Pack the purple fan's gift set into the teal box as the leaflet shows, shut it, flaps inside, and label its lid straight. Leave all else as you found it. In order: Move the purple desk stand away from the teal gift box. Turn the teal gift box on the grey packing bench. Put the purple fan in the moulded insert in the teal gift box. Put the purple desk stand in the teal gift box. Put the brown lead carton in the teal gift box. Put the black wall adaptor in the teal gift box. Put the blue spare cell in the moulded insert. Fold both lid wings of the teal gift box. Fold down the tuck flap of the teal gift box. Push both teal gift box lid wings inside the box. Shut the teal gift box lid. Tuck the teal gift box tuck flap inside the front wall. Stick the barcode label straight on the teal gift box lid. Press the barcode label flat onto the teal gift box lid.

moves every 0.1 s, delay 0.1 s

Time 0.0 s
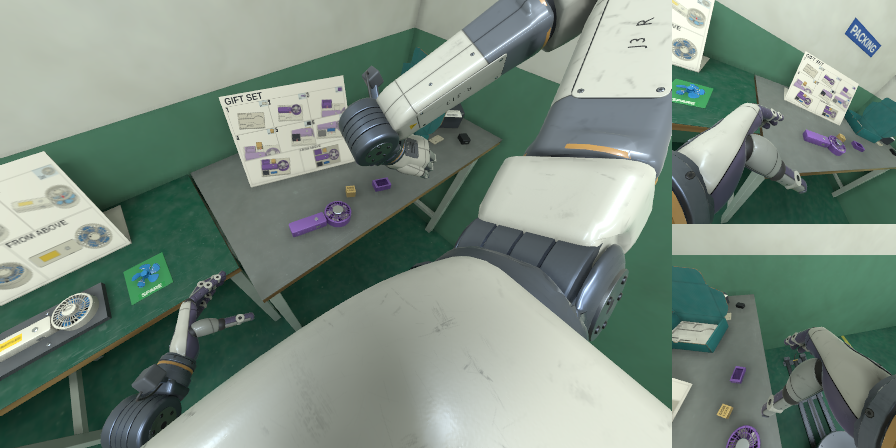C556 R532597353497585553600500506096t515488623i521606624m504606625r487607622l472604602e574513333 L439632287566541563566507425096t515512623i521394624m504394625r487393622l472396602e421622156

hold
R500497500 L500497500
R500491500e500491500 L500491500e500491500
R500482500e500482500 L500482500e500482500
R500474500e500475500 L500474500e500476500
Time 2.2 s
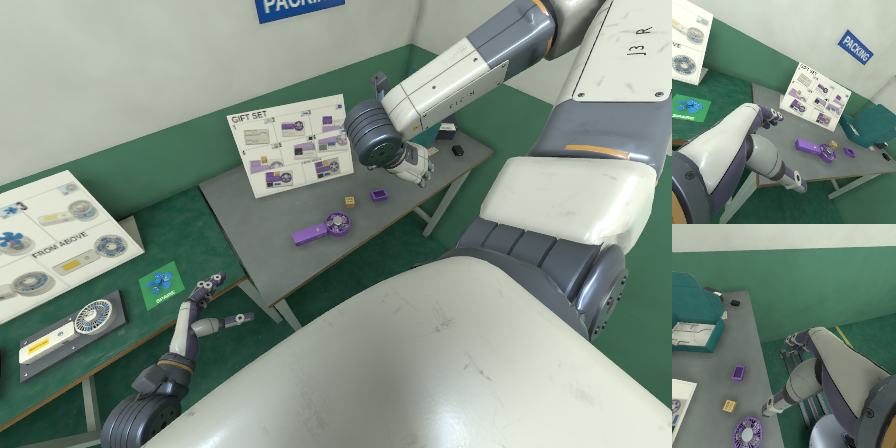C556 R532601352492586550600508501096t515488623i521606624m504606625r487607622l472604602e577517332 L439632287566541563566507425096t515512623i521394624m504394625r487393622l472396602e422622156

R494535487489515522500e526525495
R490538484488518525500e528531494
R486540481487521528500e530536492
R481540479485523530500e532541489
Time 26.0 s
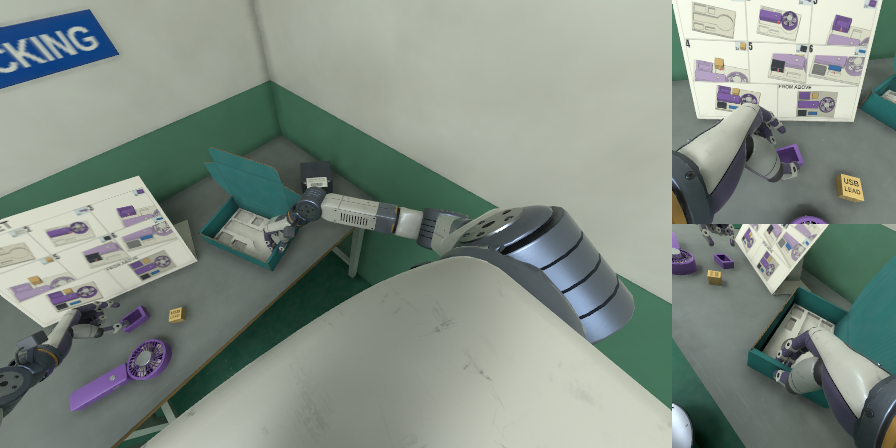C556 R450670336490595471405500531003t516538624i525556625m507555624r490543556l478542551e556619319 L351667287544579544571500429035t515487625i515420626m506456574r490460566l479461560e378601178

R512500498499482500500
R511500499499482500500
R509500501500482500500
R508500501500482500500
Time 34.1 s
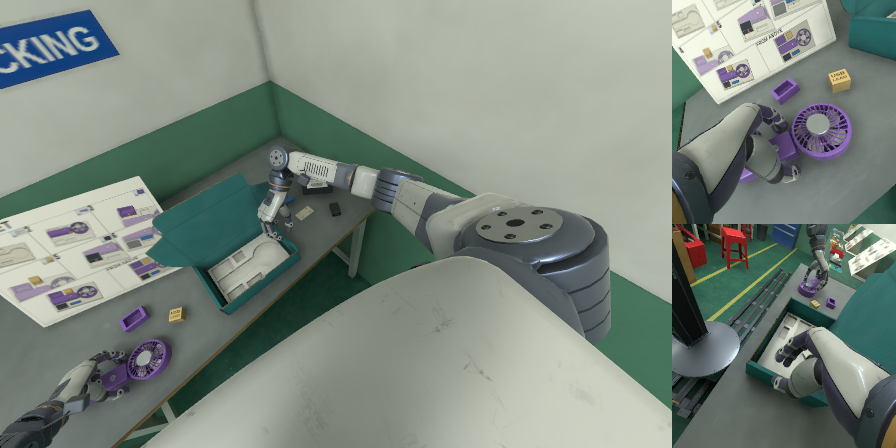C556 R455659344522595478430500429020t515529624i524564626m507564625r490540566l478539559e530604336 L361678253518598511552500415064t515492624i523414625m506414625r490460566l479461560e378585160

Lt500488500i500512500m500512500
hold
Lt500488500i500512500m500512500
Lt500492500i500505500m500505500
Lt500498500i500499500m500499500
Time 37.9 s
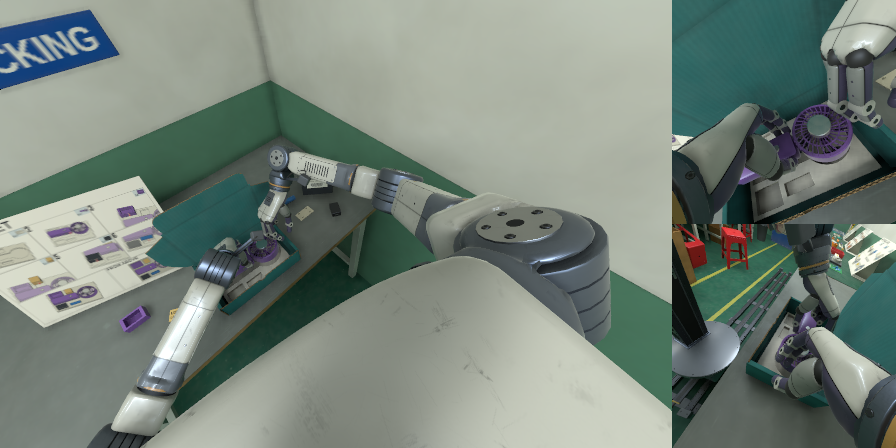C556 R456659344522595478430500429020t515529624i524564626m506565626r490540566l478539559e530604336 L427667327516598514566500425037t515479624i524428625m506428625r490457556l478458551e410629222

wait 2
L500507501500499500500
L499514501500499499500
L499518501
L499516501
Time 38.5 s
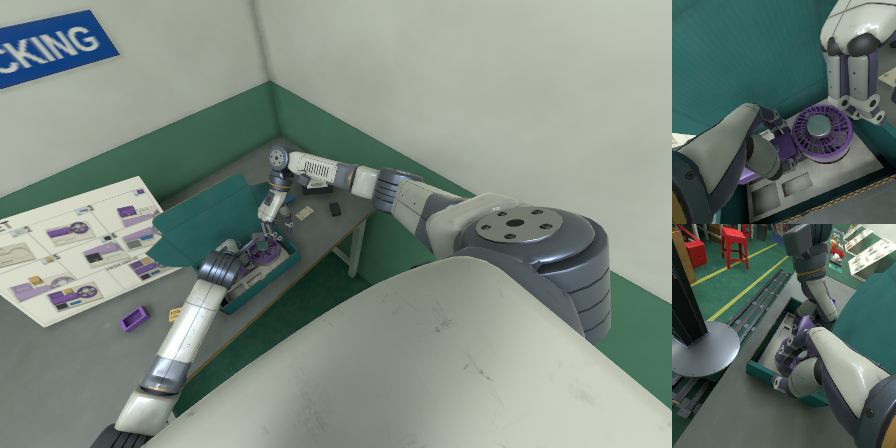C556 R456659344522595478430500429020t515529624i524564626m507565626r490540566l478539559e530604336 L427670327516598513566499425037t515479624i524428625m506428625r490457556l478458551e411630222

L499514500500500499500
L500512500
hold
L500503500
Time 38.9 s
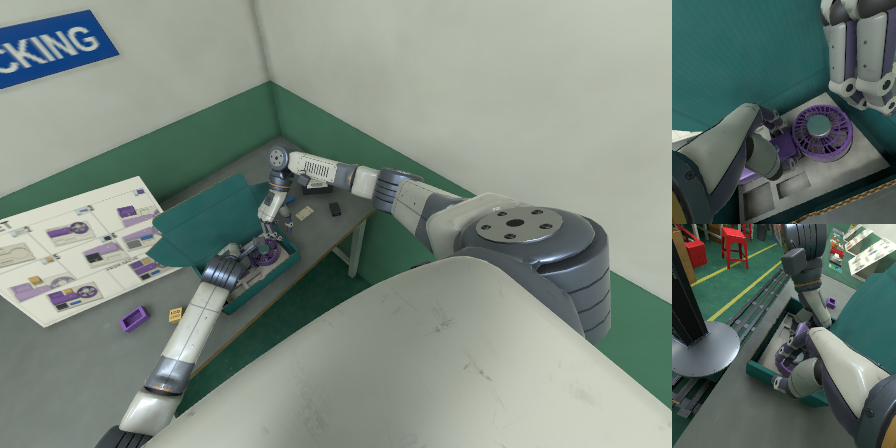C556 R456659344522595478430500429020t515529624i524564626m507565626r490540566l478539559e530604336 L426676327517598513566498425037t515479624i524428625m506428625r490457556l478458551e412631221

hold
hold
Lt504475494m500512496
Lt503481496i499510498m500509497
Lt500493499i499503499m500503499
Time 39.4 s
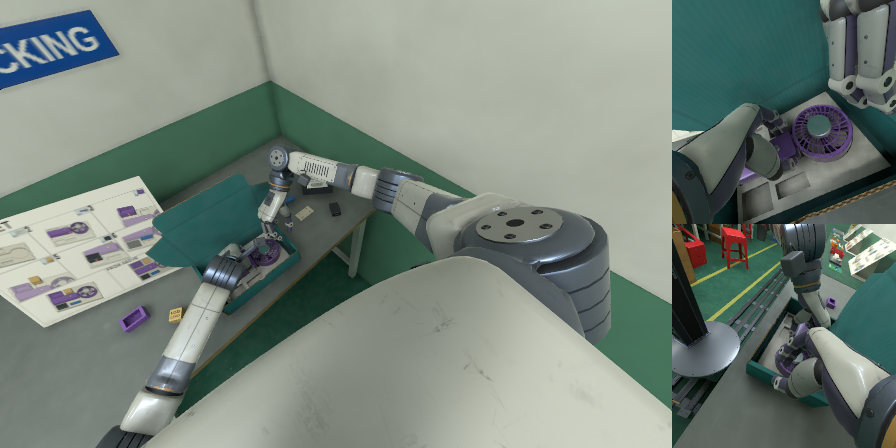C556 R456659344522595478430500429020t515529624i524564626m507565626r490540566l478539559e530604336 L426676327517598513566499425037t515479624i524428625m506428625r490457556l478458551e412631221

Lt499501500i500499500m500499500
Lt499503500i500497500m500496500
Lt500504499i500495500m500495500
Lt500507499i500491500m500491500r500502504l500502504
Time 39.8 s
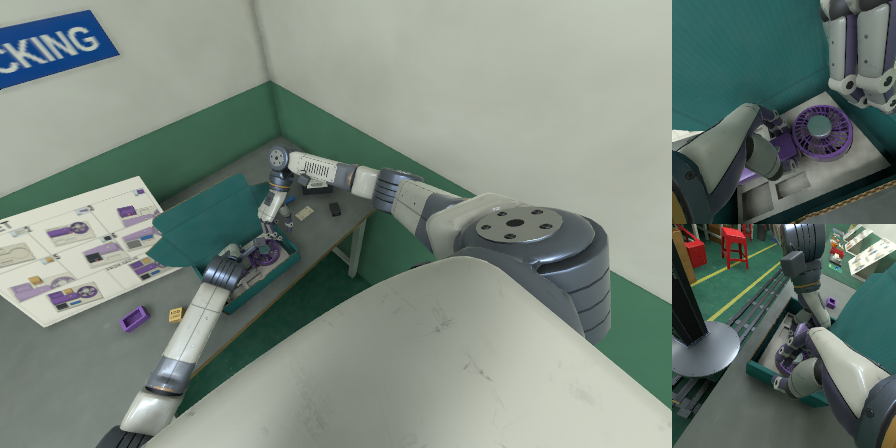C556 R456659344522595478430500429020t515529624i524564626m507565626r490540566l478539559e530604336 L426676327517598513566499425041t515482624i524426625m506427625r490457556l478458551e412631221

Lt500505500i500494500r500501504l500501503
Lm500496500r500502507l501502505
L500498500l500500503
L500485500r500500503l500500503
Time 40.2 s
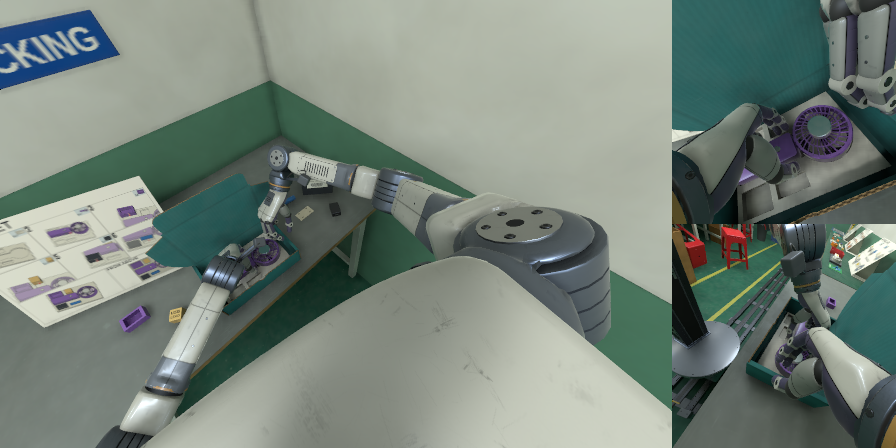C556 R456659344522595478430500429020t515529624i524564626m507565626r490540566l478539559e530604336 L426676327517598513566499425055t515488624i524419625m506418625r490459560l478460555e412631221

L500471500r500500502l500500502e492496504
L500464500r500500502e491495506
L501469500l501500501e493495506
L501481500r500500501l501500501
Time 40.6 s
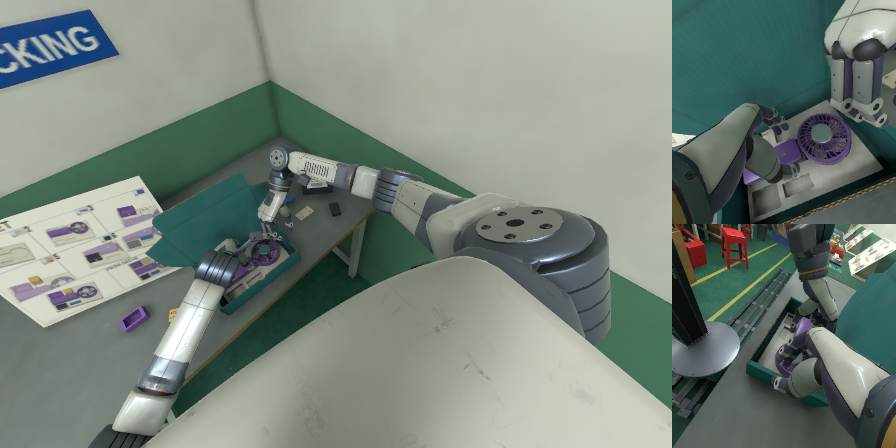C556 R456659344522595478430500429020t515529624i524564626m507565626r490540566l478539559e530604336 L426667327517598514566499425055t515488624i524419625m506418625r490460565l478460558e410629222

Lr500500501
L500499500
Ll500501501
hold
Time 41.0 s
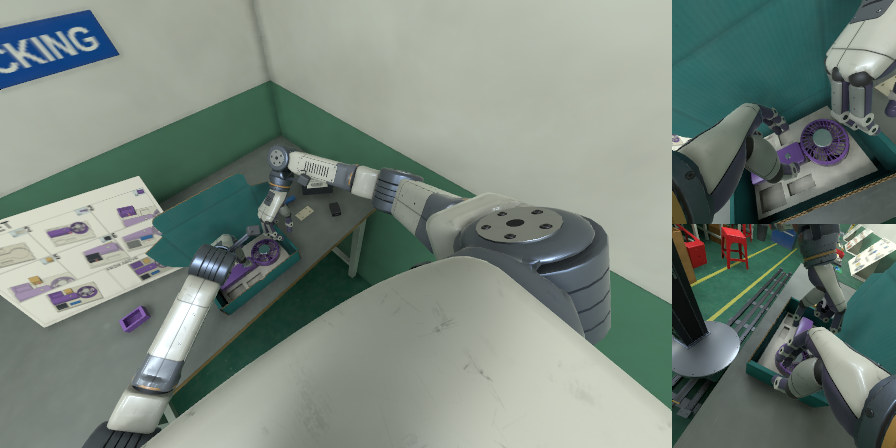C556 R456659344522595478430500429020t515529624i524564626m507565626r490540566l478539559e530604336 L426662327517598513566499425055t515488624i524419625m506418625r490460566l479460559e409629223

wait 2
Li499498501m500501500
Lt500505501i498492501m499511497
Lt500514501i495484501m498526482
Lt500520500i494482499m499533464
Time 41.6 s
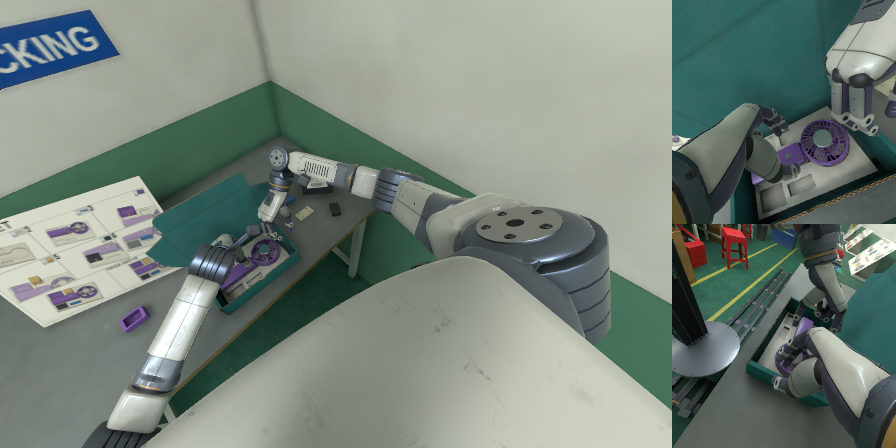C556 R456659344522595478430500429020t515529624i524564626m507565626r490540566l478539559e530604336 L426662327517598513566499425057t515491625i522413626m506426623r490460566l479461560e409629223

Lt501518498i494485497m501525461
Lm501511473
Lt500504499
Lm500501494
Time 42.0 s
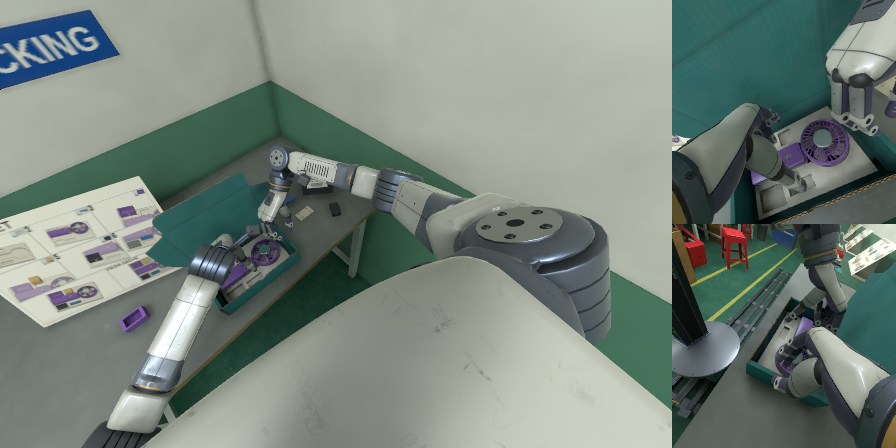C556 R456659344522595478430500429020t515529624i524564626m507565626r490540566l478539559e530604336 L426662327517598513566499425071t515511623i516396624m506456582r490460566l479461560e409629223

Lm500500495
L499498499t500495501i500510502
L497488494502505501500t500489501i500511502
L494475488503510502500t500492501
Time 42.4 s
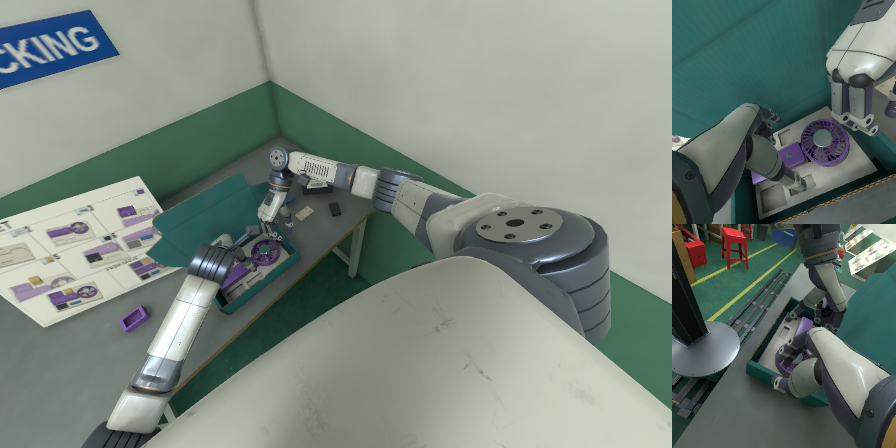C556 R456659344522595478430500429020t515529624i524564626m507565626r490540566l478539559e530604336 L426662327517598513566499425069t515511623i515397624m506456575r490460566l479461560e409629223

L491463483505514503500t500494500i500505500
L489455479505517503500t500499500i500501500
L489453478505519503500t500492501i500508501m500500499r500500499l500499499e463480477
L489453478505520503500t500499500i500501500m501500500r500501500l500499500e461475477
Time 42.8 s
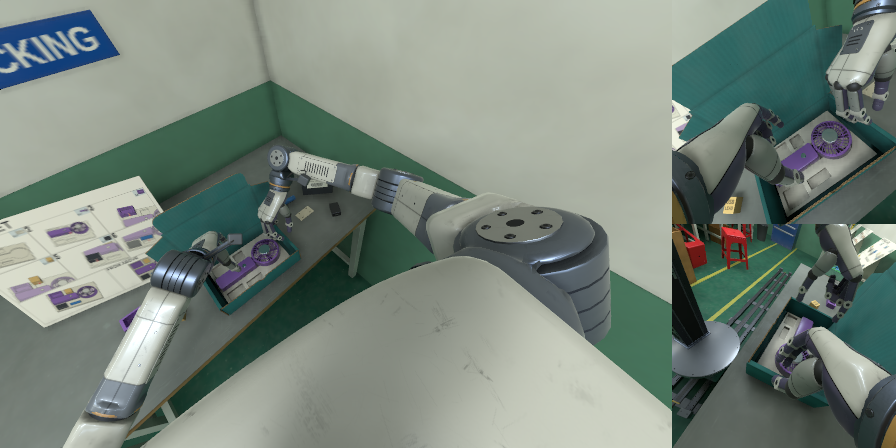C556 R456659344522595478430500429020t515529624i524564626m507565626r490540566l478539559e530604336 L423647320516597517550506414055t515501624i516407626m506456574r490460566l479461560e400625216

L489454479506519503500t500492500i500508500m500500499r500500499l500500499
L488454478506519503500t500486500i500513500m500500497r500500497l501500497
L487457478505519503500t500501500i500497500m500500501r500500501l501500500
L485461478505519504500
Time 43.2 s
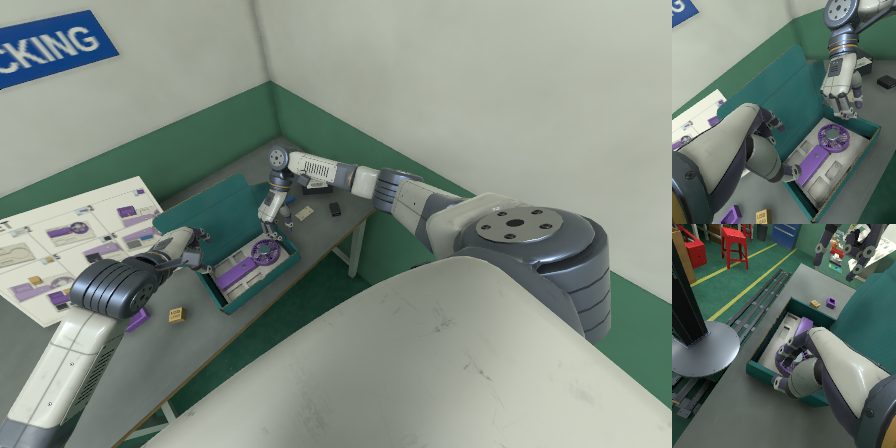C556 R456659344522595478430500429020t515529624i524564626m507565626r490540566l478539559e530604336 L419631313516597520529514405041t515492625i516416626m506456573r490460565l479461558e386616208

L483467479505519506500t500509499m500500502r500500502l500500502
L481473479505518507500
L479481480504518508500
L476489480504517509500
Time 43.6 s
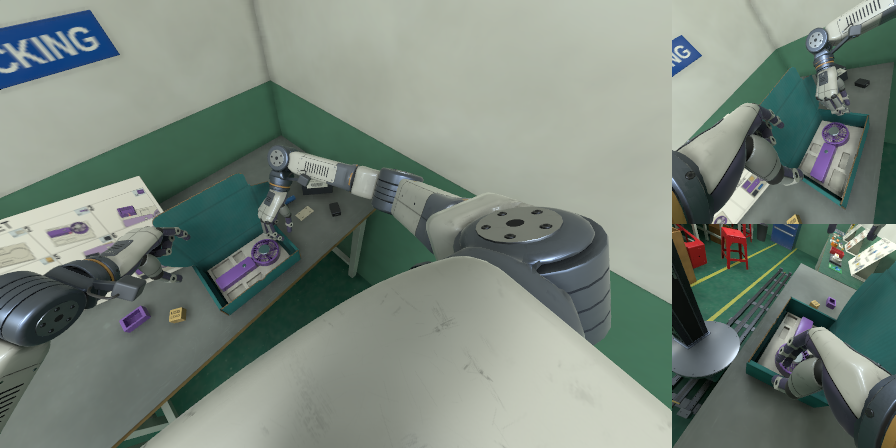C556 R456659344522595478430500429020t515529624i524564626m507565626r490540566l478539559e530604336 L411617303513596523500523403051t515498624i516408626m506456574r490460566l479461559e376603197

L474499481504516511500
L472507482504515512500
L470517483503514514500
L468525485503513515500
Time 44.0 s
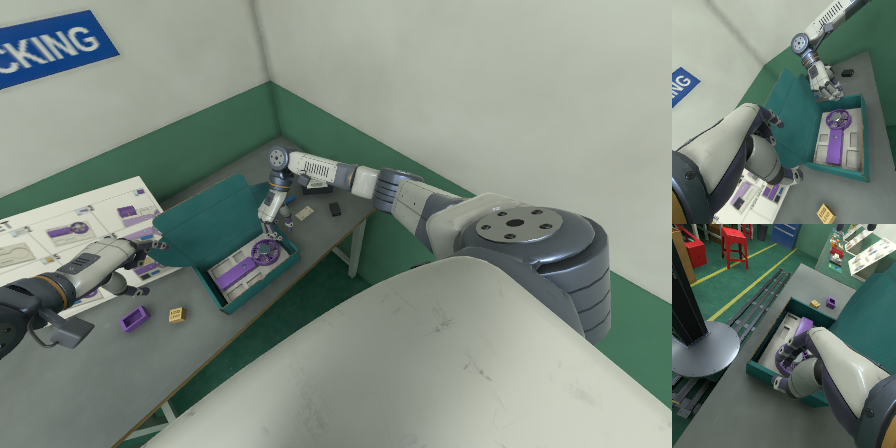C556 R456659344522595478430500429020t515529624i524564626m507565626r490540566l478539559e530604336 L402616297505596526478526406052t515499624i516408626m506456574r490460566l479461559e371592185

L467535486503511516500
L466541487503510517500
L467545488503509517500
L466546489503509518500
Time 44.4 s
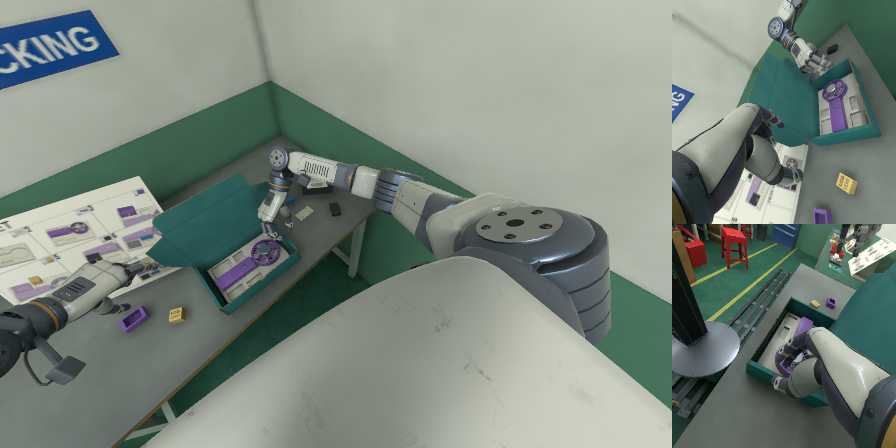C556 R456659344522595478430500429020t515529624i524564626m507565626r490540566l478539559e530604336 L387630291487594531456523413052t515499624i516408626m506456574r490460566l479461559e371587176

L466546489503509518500
L466546488503508517500
L466546488503508517500
L466546488503508517500
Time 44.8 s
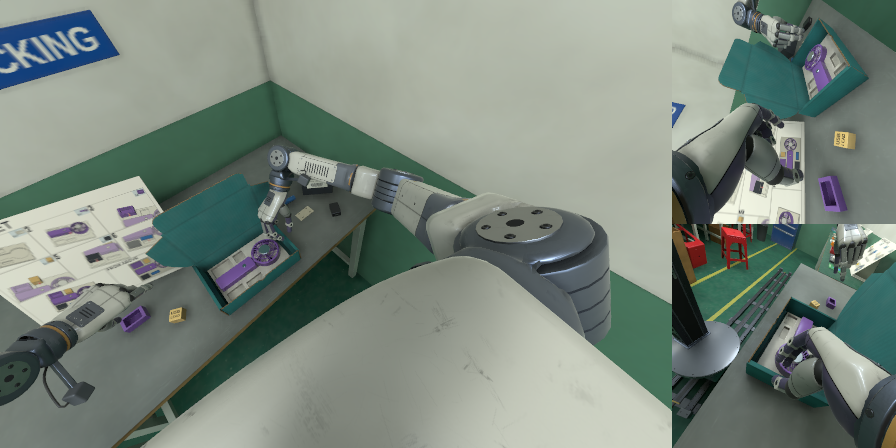C556 R456659344522595478430500429020t515529624i524564626m507565626r490540566l478539559e530604336 L373648287470588538442515420052t515499624i516408626m506456574r490460566l479461559e372587173

L467546489503508517500
L469543490503508516500
L474535492502507513500
L480525493501505510500
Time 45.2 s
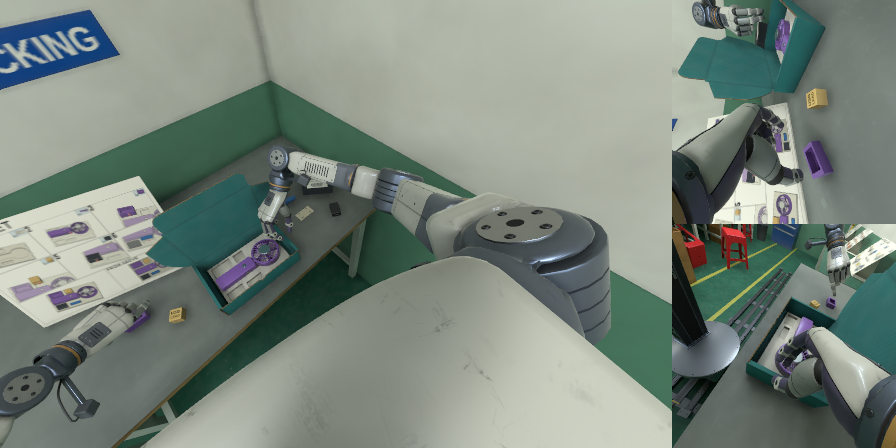C556 R456659344522595478430500429020t515529624i524564626m507565626r490540566l478539559e530604336 L361663284458579544433506426052t515499624i516408626m506456574r490460566l479461559e374592173

L490514496501503506500
L497506498
L500501500500500501500
hold
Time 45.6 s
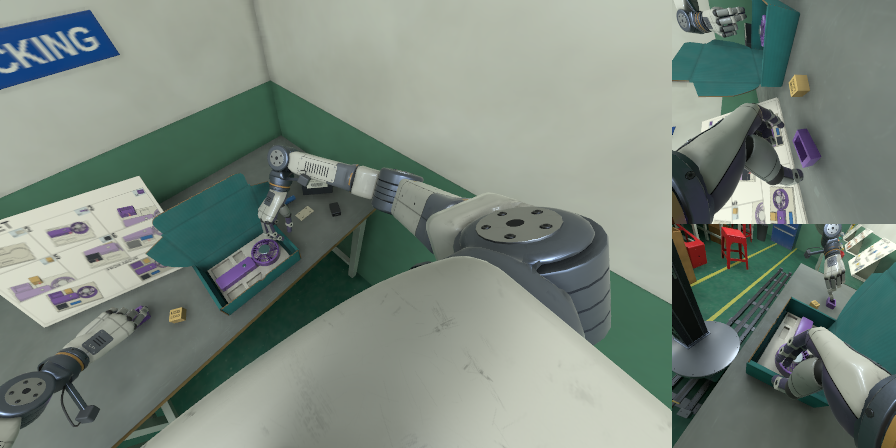C556 R456659344522595478430500429020t515529624i524564626m507565626r490540566l478539559e530604336 L356670283453574548429501430052t515499624i516408626m506456574r490460566l479461559e377597173

hold
hold
hold
L497506503
L494512506
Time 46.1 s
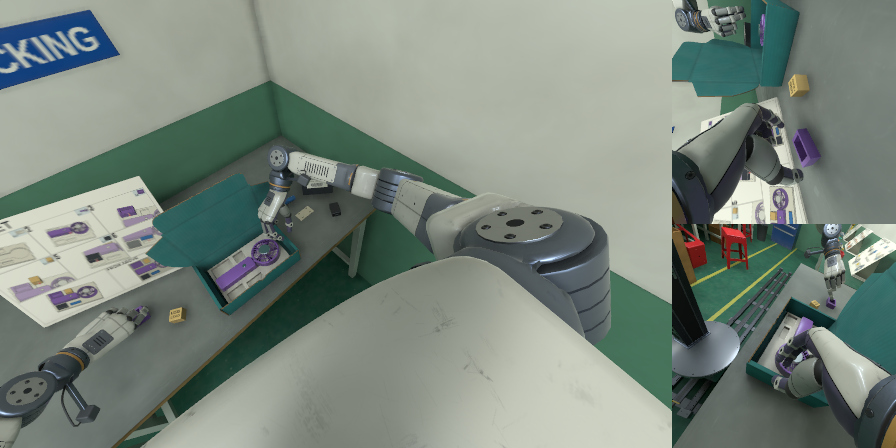C556 R456659344522595478430500429020t515529624i524564626m507565626r490540566l478539559e530604336 L356670283453574547429500429052t515499624i516408626m506456574r490460566l479461559e377596173

L493517507
L493516506
L494514505
L495512505
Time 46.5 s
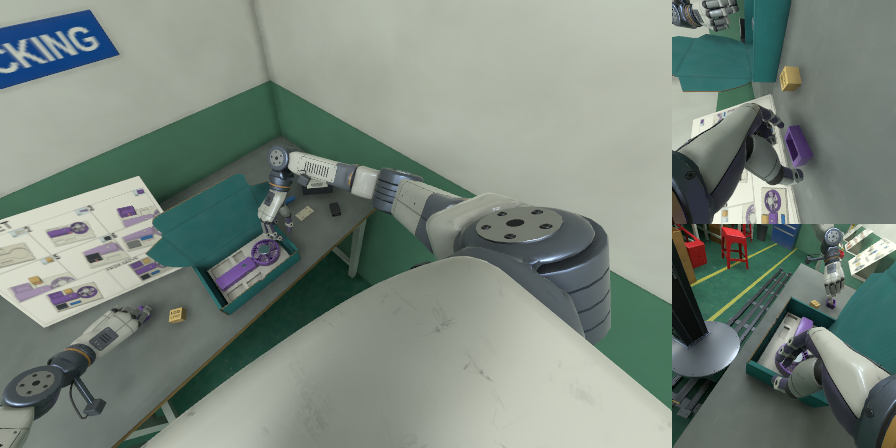C556 R456659344522595478430500429020t515529624i524564626m507565626r490540566l478539559e530604336 L353676285453574547429500429052t515499624i516408626m506456574r490460566l479461559e379602177

L497508503
hold
hold
hold
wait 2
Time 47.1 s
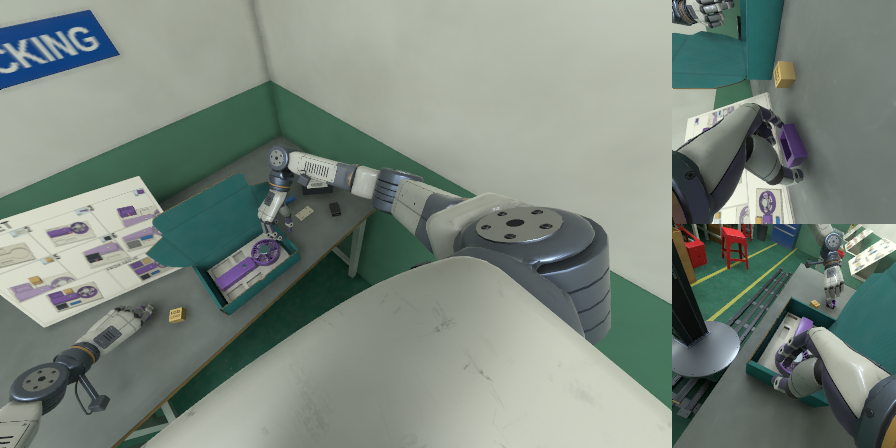C556 R456659344522595478430500429020t515529624i524564626m507565626r490540566l478539559e530604336 L352679286453574547429500429052t515499624i516408626m506456574r490460566l479461559e381605179

hold
Lt500487500i500510499
hold
Lt500489500i500510499
Lt500497500i500503500
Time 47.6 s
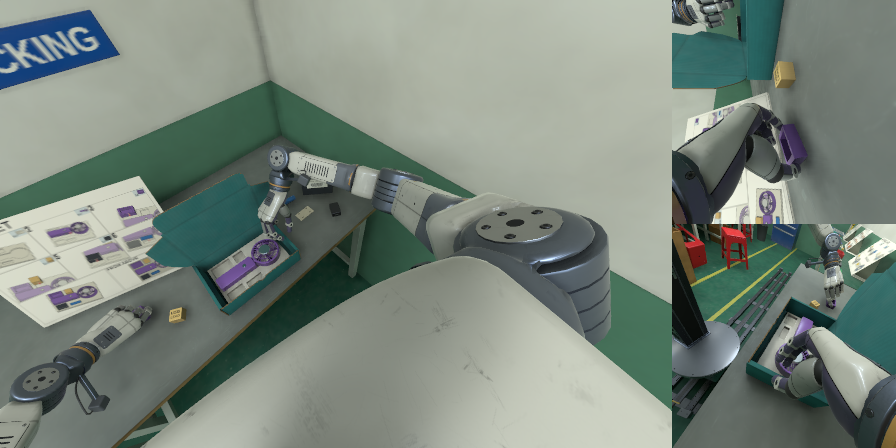C556 R456659344522595478430500429020t515529624i524564626m507565626r490540566l478539559e530604336 L352679286453574547429500429038t515489624i516416625m506456574r490460566l479461559e381605179

Lt500494500i500507500m500500498r500499498l500500498
Lt500489499i500511500m500500497r500500497
L501492500m500500497r500500497l501500497
L502479501t501487499i501512499m500500497r500500497
L508467502500501500500m500500497r500500497l501499498e484473491
L518462504500501499500m500500497r500500497l500500498
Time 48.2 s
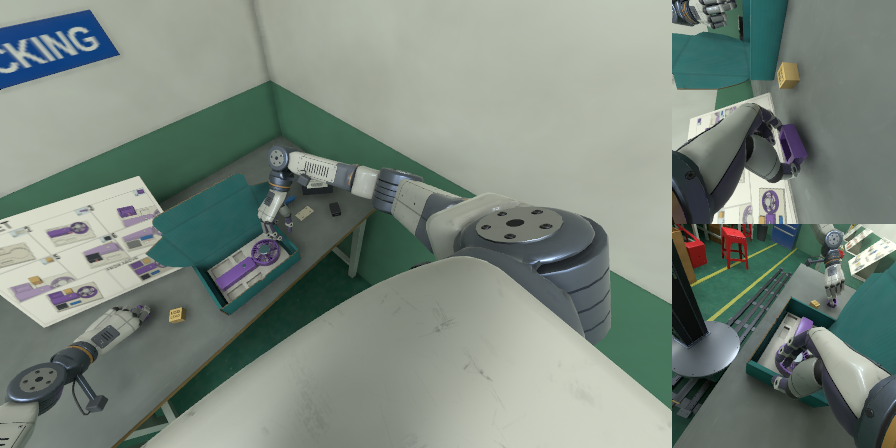C556 R456659344522595478430500429020t515529624i524564626m507565626r490540566l478539559e530604336 L352675286453574547429500429036t515488624i515418625m506456571r490460563l479461556e380603178

L532465506500502497500m500500497r500500497l500500498
L544472510500503496500
L552479513500504496500t500487499m500500497r500499497l500499498
L555482516500504497500
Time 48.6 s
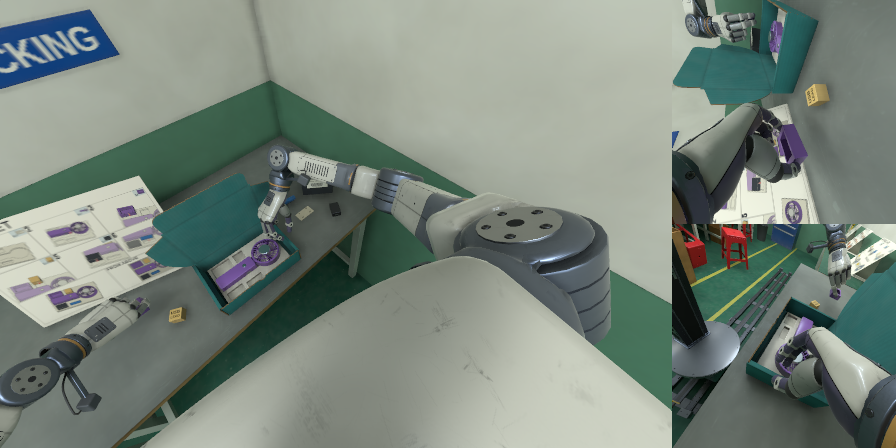C556 R456659344522595478430500429020t515529624i524564626m507565626r490540566l478539559e530604336 L363662288456576548428502431036t515488624i515418625m506456567r491460559l479460554e374592176

L554484520500503499500m500500497l500499498
L552487524499502501500m500499498r499499499
L550492530499501504500
L546496537499501508500
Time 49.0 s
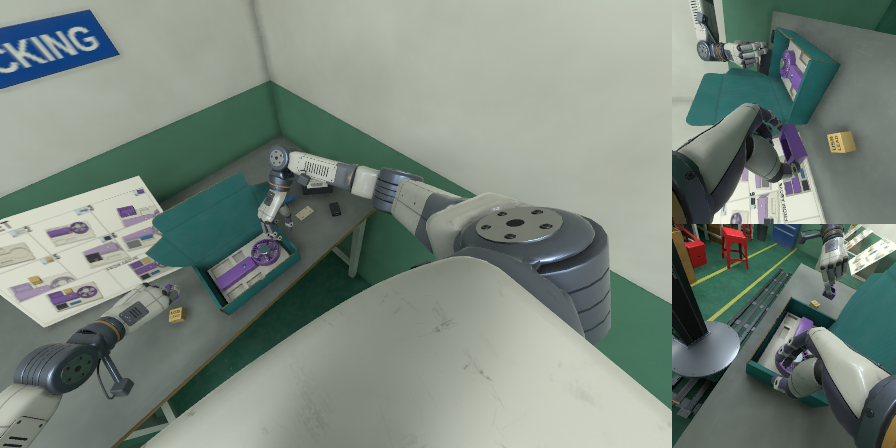C556 R456659344522595478430500429020t515529624i524564626m507565626r490540566l478539559e530604336 L382656294459576550425503434036t515488624i515418625m506456564r491459557l479459552e376598179

L542500542499500510500m500500499r500499499l500499499
L538502545498499512500
L532509543498499511500
L523519538499500509500
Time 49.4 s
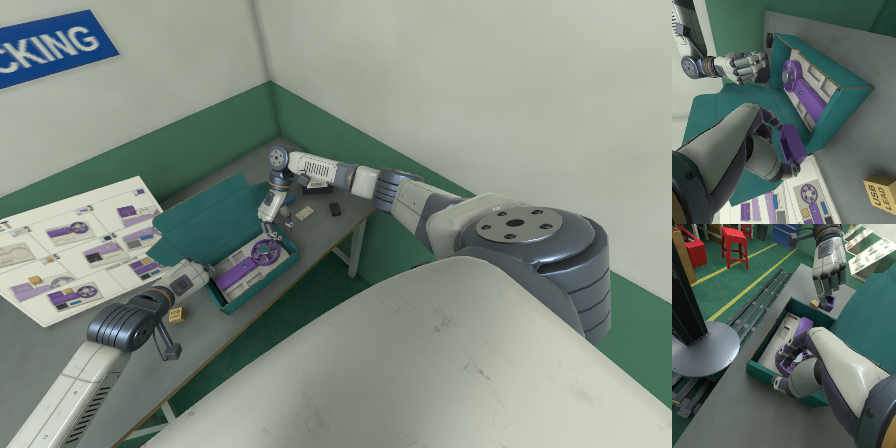C556 R456659344522595478430500429020t515529624i524564626m507565626r490540566l478539559e530604336 L401655310450572549425492435037t515488624i515418625m506455563r490458556l478458551e386615194

L512527527499500506500
L503528518
L498521509
L497511503
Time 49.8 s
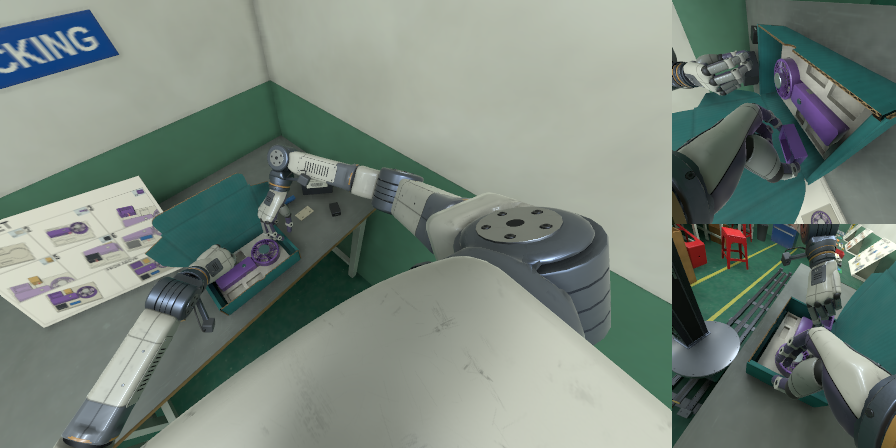C556 R456659344522595478430500429020t515529624i524564626m507565626r490540566l478539559e530604336 L407664322444568547426484434037t515488624i515418625m506455562r490458556l478458551e395623206

L499503501
hold
L500500500500500501500
hold
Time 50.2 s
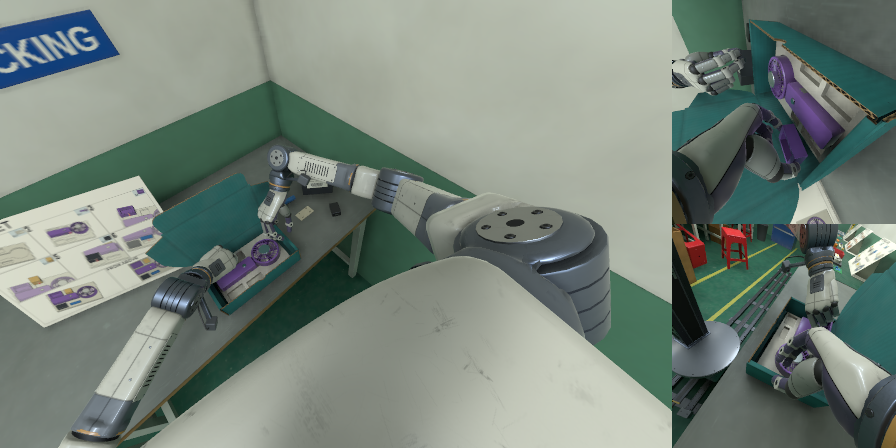C556 R456659344522595478430500429020t515529624i524564626m507565626r490540566l478539559e530604336 L407667323444568547426485434037t515488624i515418625m506455562r490458556l478458551e396624207

hold
hold
L499506500
L498513501500500499500
L498516501
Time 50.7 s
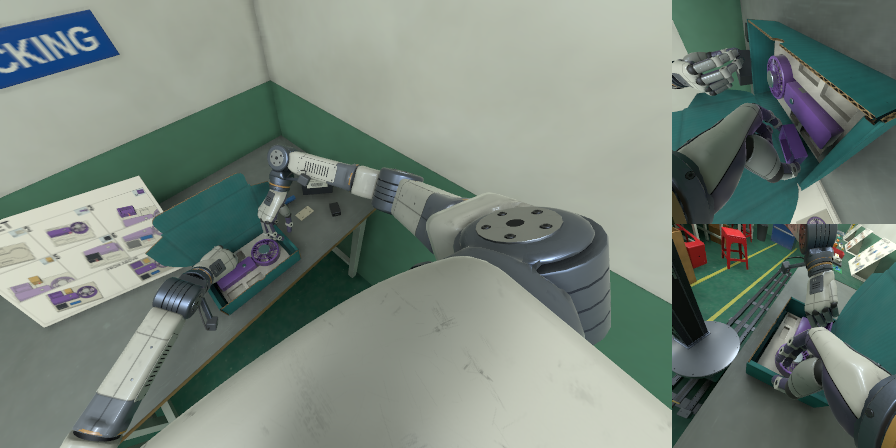C556 R456659344522595478430500429020t515529624i524564626m507565626r490540566l478539559e530604336 L406668323443567547426484434037t515488624i515418625m506455562r490458556l478458551e396624207

L498514501
L499510500
L500507500
L501504500
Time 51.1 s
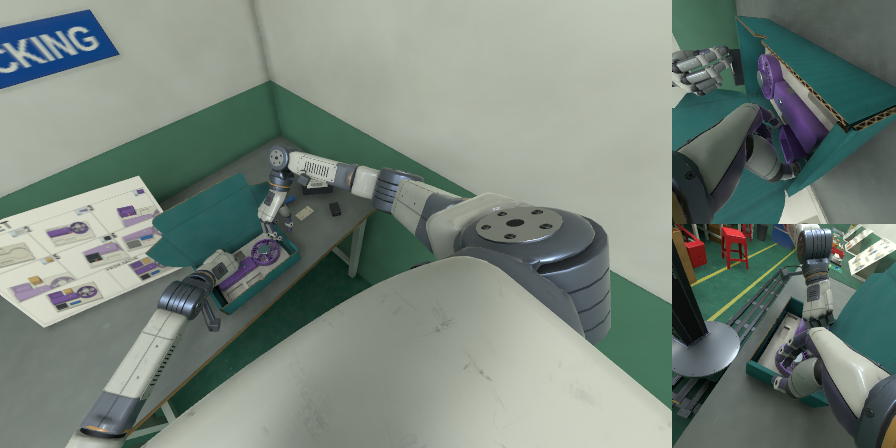C556 R456659344522595478430500429020t515529624i524564626m507565626r490540566l478539559e530604336 L406673324444568547426485434037t515488624i515418625m506455562r490458556l478458551e397624207

L501504500
L502503500
L503502500499500499500
L502501500498499497500e502501501
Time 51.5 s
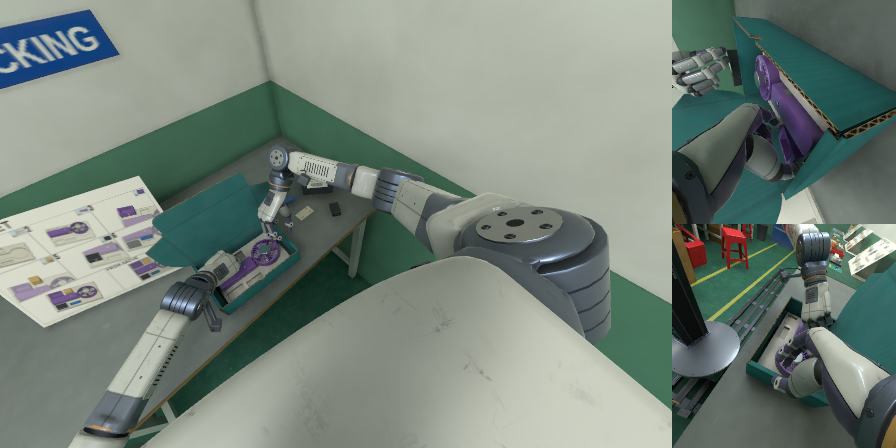C556 R456659344522595478430500429020t515529624i524564626m507565626r490540566l478539559e530604336 L406674324444568548426485434037t515488624i515418625m506455562r490458556l478458551e398625208

L500501500498499495500
L498501501497499494500
L497501501497499495500
hold
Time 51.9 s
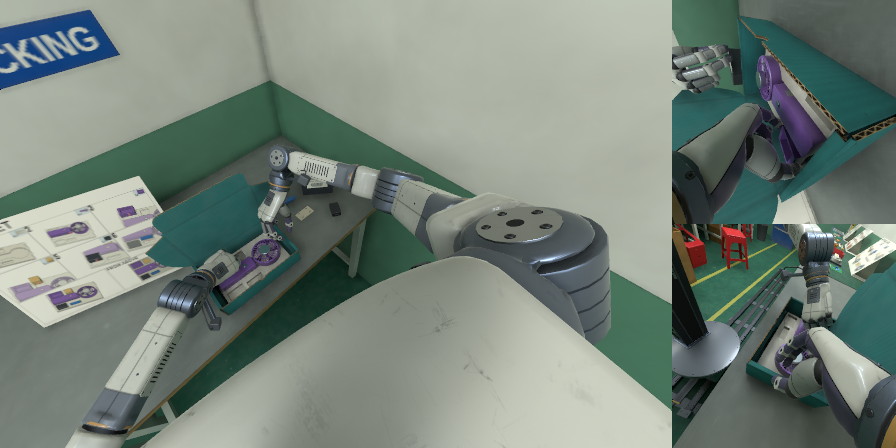C556 R456659344522595478430500429020t515529624i524564626m507565626r490540566l478539559e530604336 L406675324448573544426487434037t515488624i515418625m506455562r490458556l478458551e398625209

L500500500499500498500
hold
hold
hold
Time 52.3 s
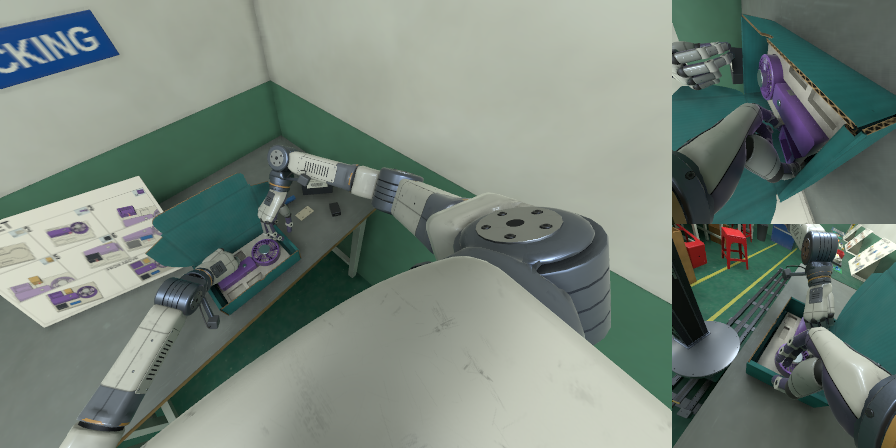C556 R456659344522595478430500429020t515529624i524564626m507565626r490540566l478539559e530604336 L406675324449575543426488434037t515488624i515418625m506455562r490458556l478458551e396624210

Lt500494500i500506500
Lt499500500i500501500
L500500500t500502500i500498500
Lt500504500i500496500
Lt500504500i500496500
Lm500500501r500500501l500500501
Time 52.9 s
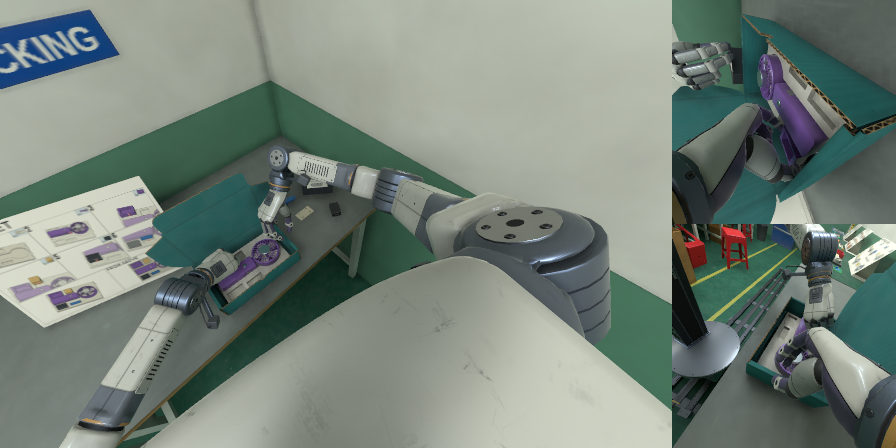C556 R456659344522595478430500429020t515529624i524564626m507565626r490540566l478539559e530604336 L406675324449575543426488434042t515491625i515415625m506455562r490458556l478458551e396624210

Lm500501506r500500503l500502504
Lr500501504l500501503
L500495500m500500506r500502507l501502505
L501486499m500500506l500500503
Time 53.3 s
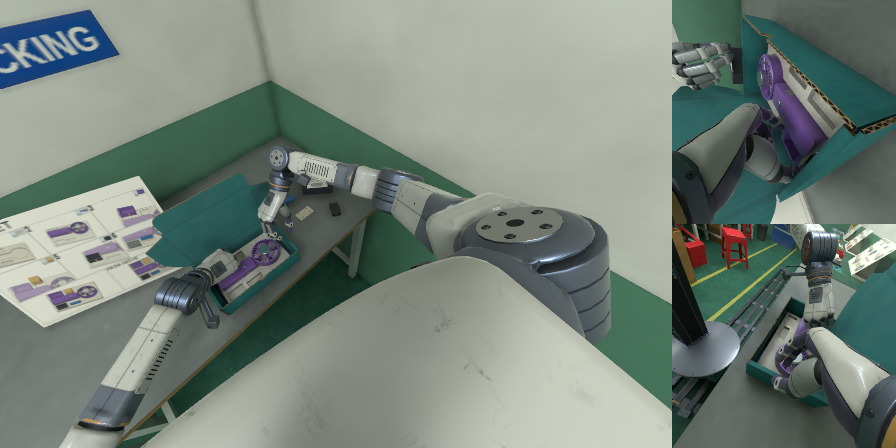C556 R456659344522595478430500429020t515529624i524564626m507565626r490540566l478539559e530604336 L406675324449575543426488434044t515494625i515413625m506456568r490459560l478459554e396624210

L502477498m500500505r500500503l500500503
L504473495r500500502l500500502
L505474494r500500502
L505478494m500500501
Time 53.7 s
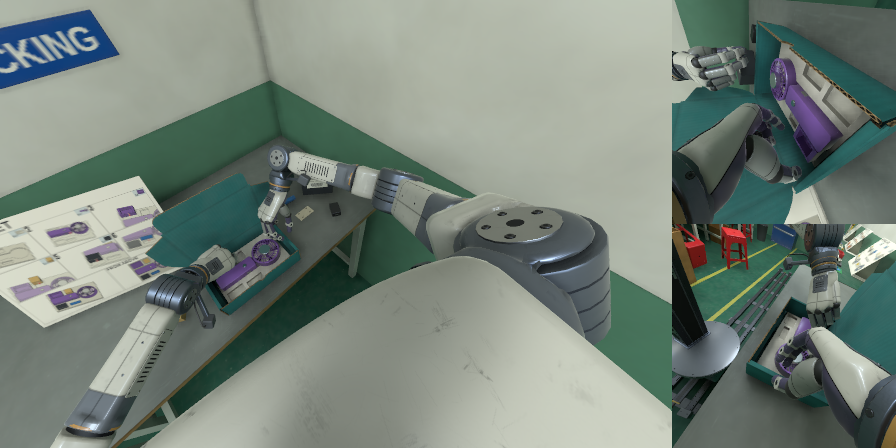C556 R456659344522595478430500429020t515529624i524564626m507565626r490540566l478539559e530604336 L407666323449575543426488434045t515494625i515413625m506456573r490460565l478460558e395622209

L503486496l501500501
L501494498
L500499500
Ll500501501
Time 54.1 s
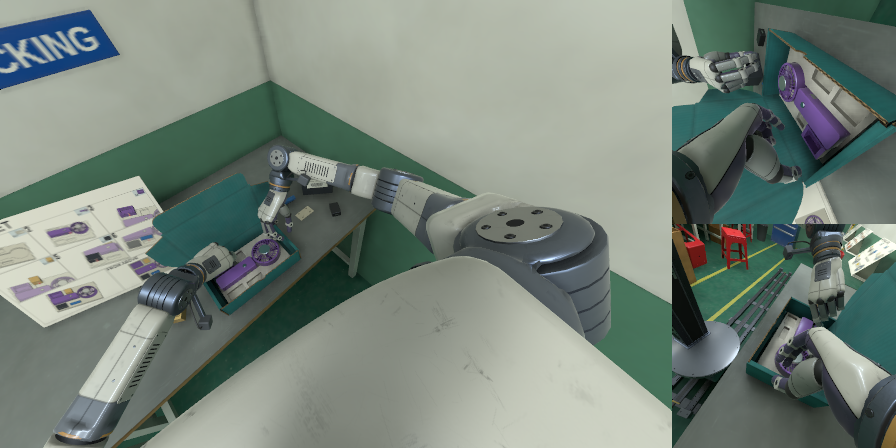C556 R456659344522595478430500429020t515529624i524564626m507565626r490540566l478539559e530604336 L408661321449575543426488434045t515494625i515413625m506456574r490460566l479460559e393622207

hold
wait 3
L488493491498503498500t500491500i500505500
L476487481496507496500
L463486469494511493500t500497500i500505500
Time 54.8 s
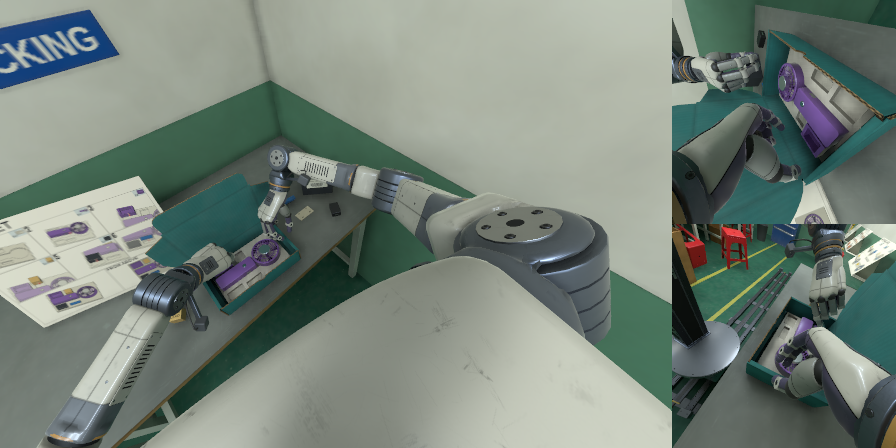C556 R456659344522595478430500429020t515529624i524564626m507565626r490540566l478539559e530604336 L406660319451576543424488436039t515489625i515415625m506456574r490460566l479461560e392621207

L461493460493514491500t500498500i500505500e462458469
L460501454493517491500i500503500e469460466
L465509452493518491500t501494499i501507499m500500498r500500498l500499498e480468468
L470516451494518491500t501500500i500502500m501500500r500500501l501500500
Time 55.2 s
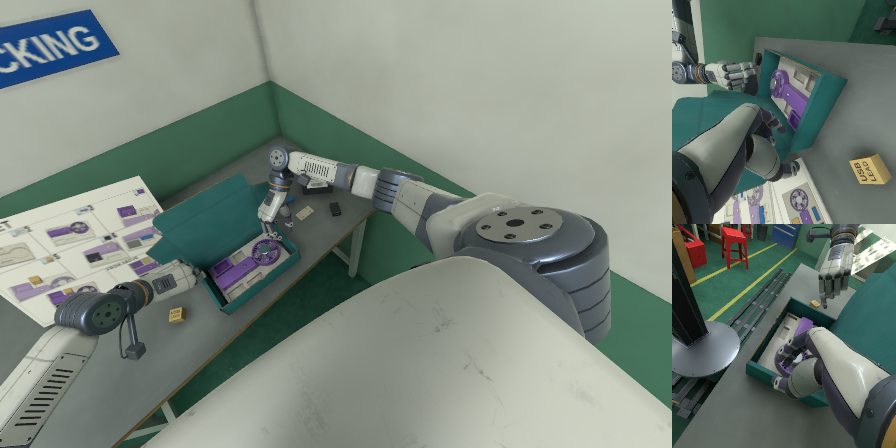C556 R456659344522595478430500429020t515529624i524564626m507565626r490540566l478539559e530604336 L394658307466583544414491450033t515486625i515421625m506456574r490460566l479461560e378605196

L475519454495517491500t500495500i500506500m500500499r500500499l501500499
L481520461497515492500t500501500i500498500m500500501r500500501l500500501
L486516472498511494500
L493510485498506497500i500496500
